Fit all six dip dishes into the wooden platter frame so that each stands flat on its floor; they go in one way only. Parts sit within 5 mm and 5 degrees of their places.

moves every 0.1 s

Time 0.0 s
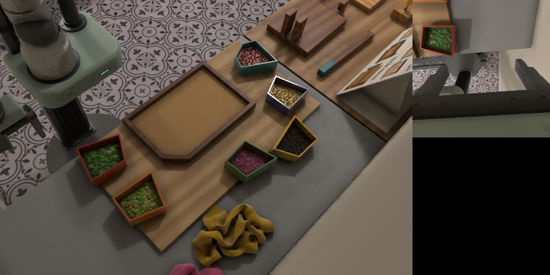C560 R409678340500600500429500430110e391608428

hold
B500504500
B500515500
B500530500
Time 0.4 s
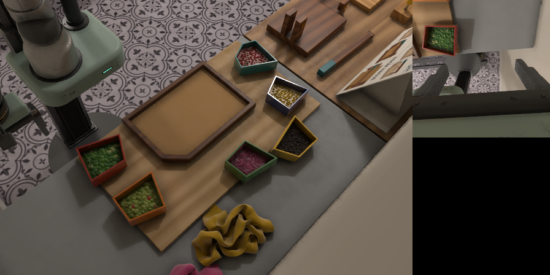C560 R411678343500600500429500430110e393608430

B500544500
B500553500
B500557500
B500557500
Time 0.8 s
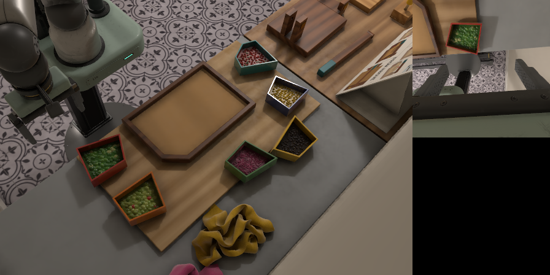C560 R429678360500600500429500430110e409608446

B500553500
B500546500
B500535500
B500521500
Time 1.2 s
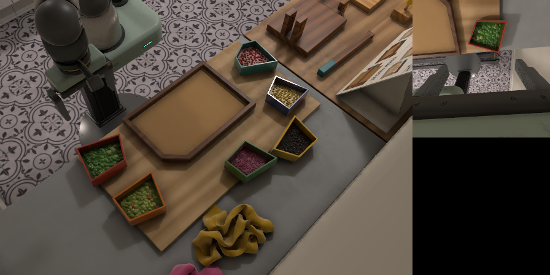C560 R442678373500600500429500430110e424608460

hold
hold
R506508493500502500460 B500500500
R515517488500504500460
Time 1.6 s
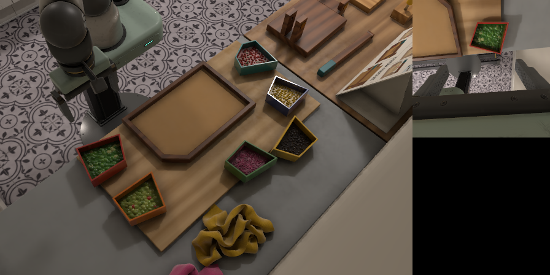C560 R444681372500600500427500431095e425609460

R525528480500507500460
R529536473500509500460
R533541470500509500460
R534542471499510500485
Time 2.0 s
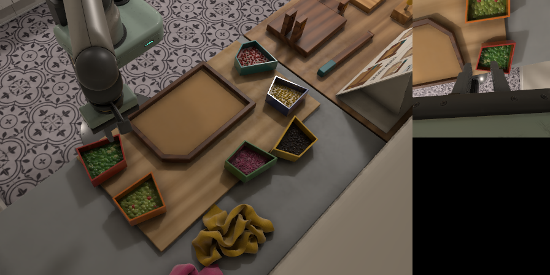C560 R458697360500600500419500442025e432615446

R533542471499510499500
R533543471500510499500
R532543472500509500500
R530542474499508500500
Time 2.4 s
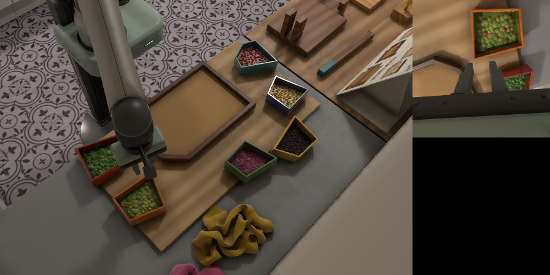C560 R472716347500600501411500454025e441627429

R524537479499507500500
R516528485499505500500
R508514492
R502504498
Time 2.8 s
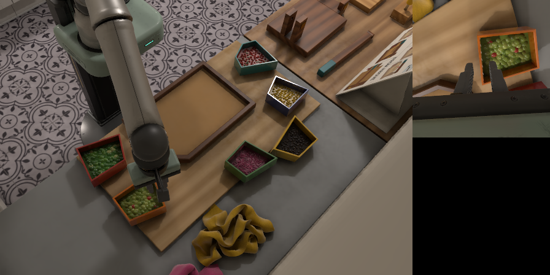C560 R478726342500600500409500460025e447636421

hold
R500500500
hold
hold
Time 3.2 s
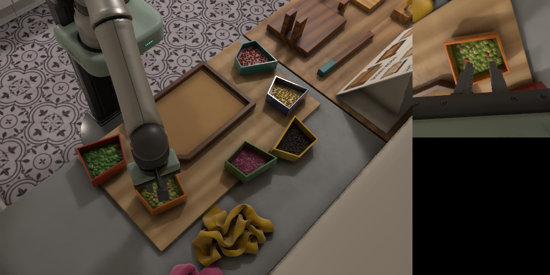C560 R478726342500600500409500459025e447636421

R508498505
R518497511500499500500
R526499516500498500500
R528504518500498500500
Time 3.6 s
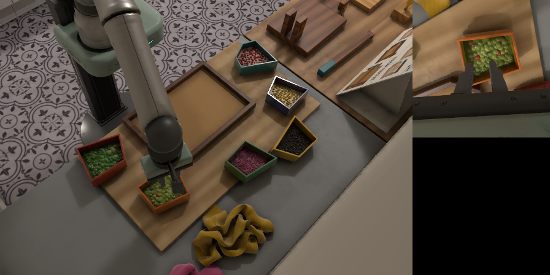C560 R486725347500600500409500458025e450635423

R520513513500498500500
R509521506
R502521501
R500517500
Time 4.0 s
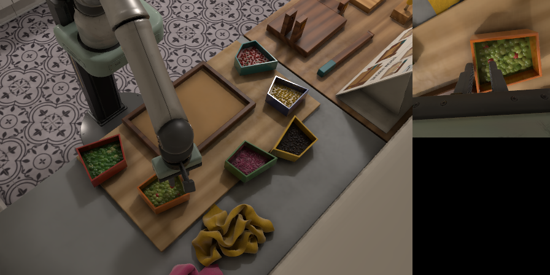C560 R490733349500600500410500456025e453637423

R500512500
R500508500
R500504500
hold
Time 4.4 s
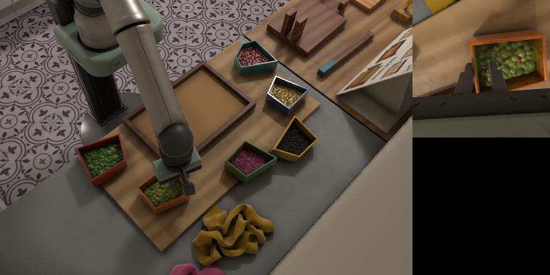C560 R490737349500600500410500456025e454638422

hold
R500499500500500500474
hold
hold
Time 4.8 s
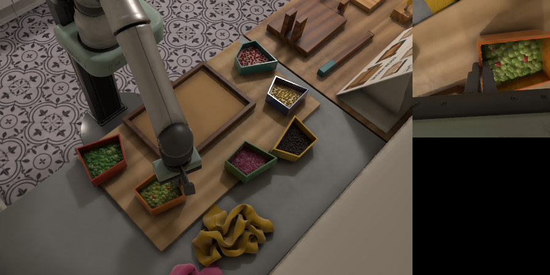C560 R490737349500600500410500456004e454638422

hold
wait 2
R500489501499501500500
R501477504499502500500
R506470516500509500500
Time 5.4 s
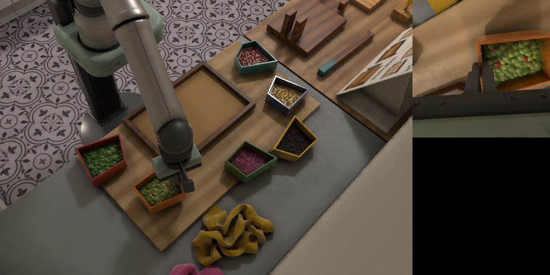C560 R490732350500600499409500458004e453636424

R512471530500518500500
R515481540500524501500
R515492545500526501500
R516499545500527500500
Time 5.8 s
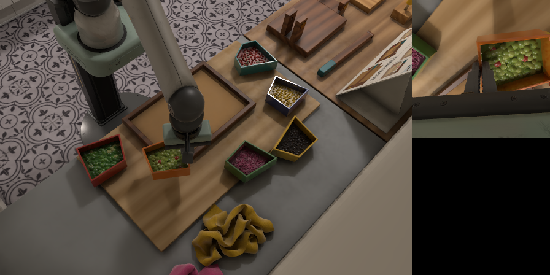C560 R497724366500600500400500491004e455627437

R515498546500528500500
R514498547500528501500
R514499547500528501500
R514499547500527501500
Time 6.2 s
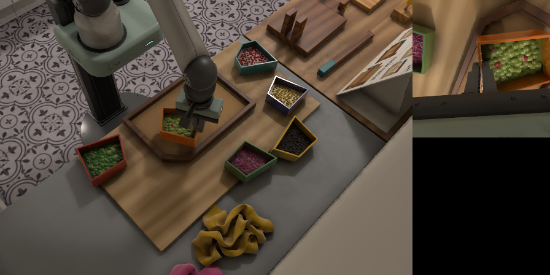C560 R504724387501600499406501534004e457620451

R513499547501527501500
R512499547501528500500
R511498547500528500500
R511499546500526501500
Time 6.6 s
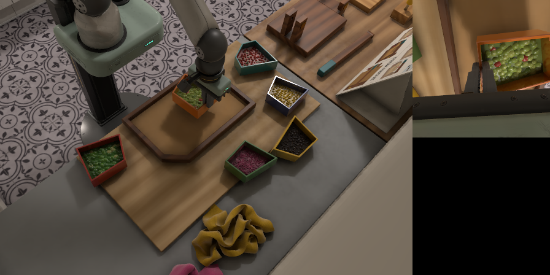C560 R510724408501600499429501570004e457616463

R509501543501524501500
R507505532501519500500
R504508519501512500500
R502506509501505501500
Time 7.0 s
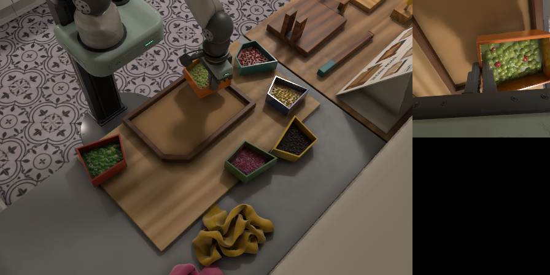C560 R513727422501600499451501587004e457614470

hold
hold
hold
R499503500
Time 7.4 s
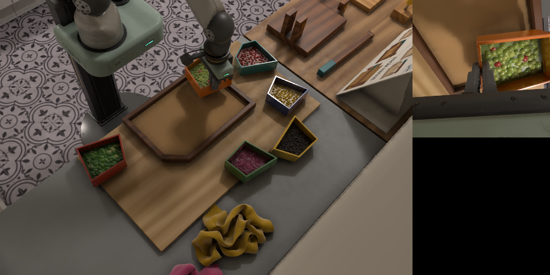C560 R514727423500600499452501588004e458614470

R499506500501500500500
R500508500
R500508500501500501500
R499509500
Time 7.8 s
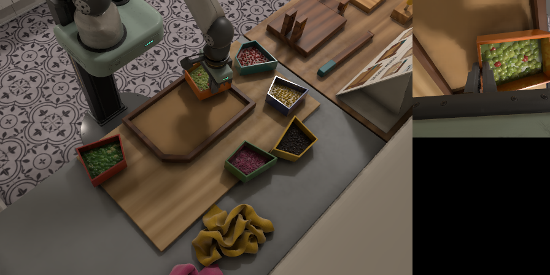C560 R514731423500600500452500588004e460616469

R500509500
R500506500
hold
hold
hold
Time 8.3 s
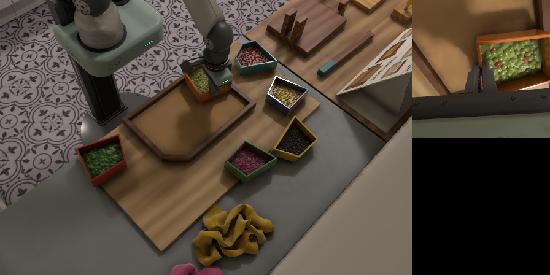C560 R513734422500600500452500588004e462617468

R500500500500500500522
hold
hold
hold
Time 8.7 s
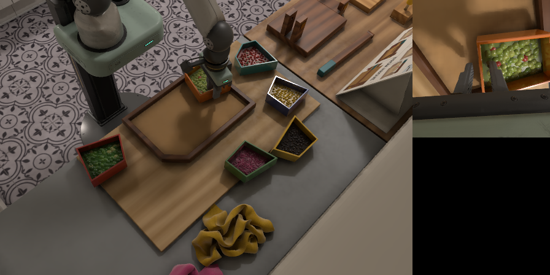C560 R514734422500600500452500588026e462617468

R500498501
R500488501
R503477503500501500500
R517475514500504500500
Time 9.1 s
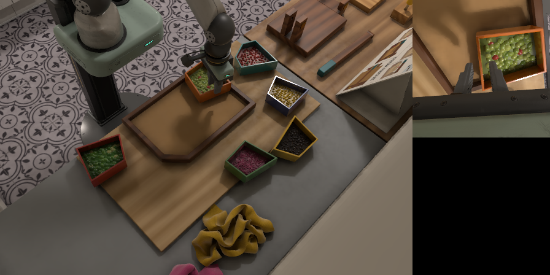C560 R515727424500600500454500589026e459615469

R533478527500506500500
R543488535500508500500
R546496538500509500500
R547500539500509500500
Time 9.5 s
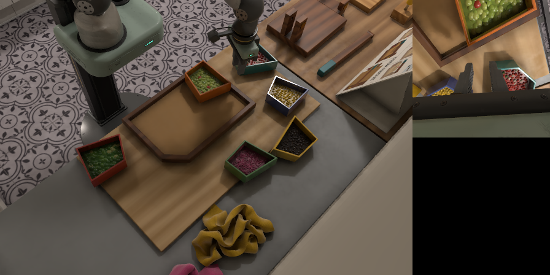C560 R534722439500600500465500594026e464617475

R545502538500509500500
R535507529500507500500
R524511520500505500500
R512507510
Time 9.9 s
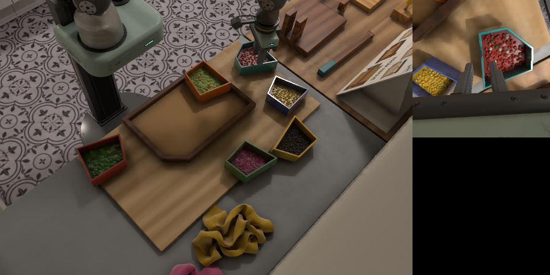C560 R548725450499600500474500597026e475623480

R504502503
hold
hold
R500509500500500499500
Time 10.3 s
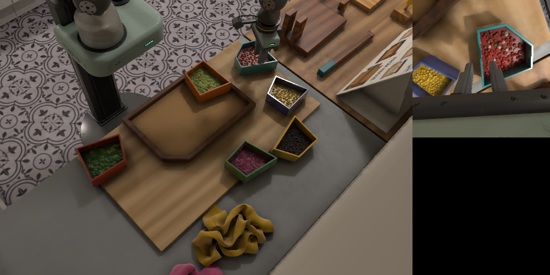C560 R549726450500600500474500597026e476623480

R499517500
R500519499
R500516500
R500515500
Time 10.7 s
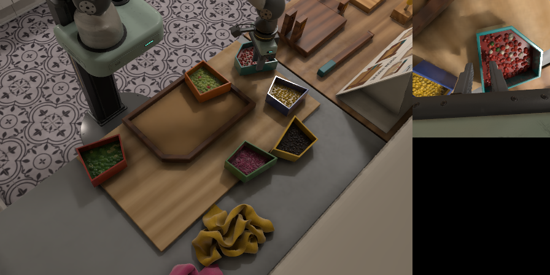C560 R549734450500600500474500597026e478625479

R500512500
R500507500
hold
hold
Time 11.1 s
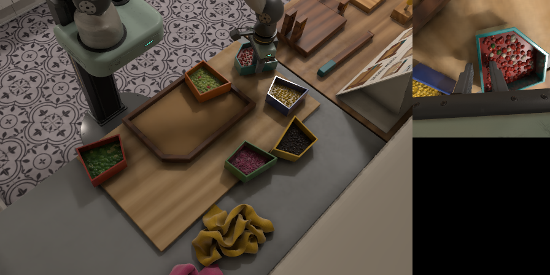C560 R549737450500600500474500597026e480626479

R500500500500500500474
hold
hold
hold
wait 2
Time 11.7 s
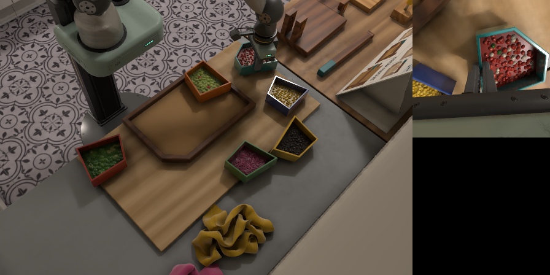C560 R549737450500600500474500597004e480626479

R500487500
R498473497500498500500
R492461489500490500500
R485458478500481500500
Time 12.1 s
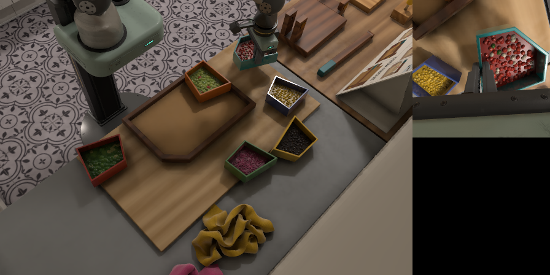C560 R546724447500600499464501593004e475623479

R479469471501475500500
R475484466501470500500
R473494464501468501500
R472497464500468501500
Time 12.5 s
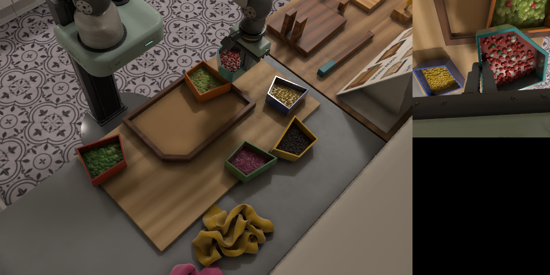C560 R534718432500600500426500567004e465618472

R472499465500468500500
R471499465501467500500
R470499466501467501500
R470499466500468501500
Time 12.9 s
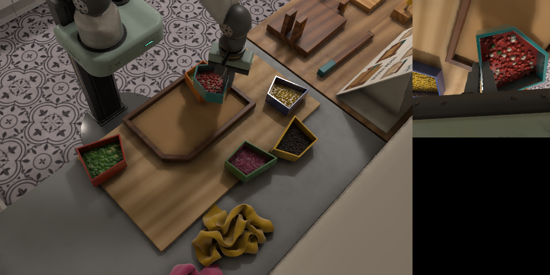C560 R521718417500600500403500523004e458616465

R469498466500467500500
R468498466500467501500
R468500467500468501500
R468502467500468501500
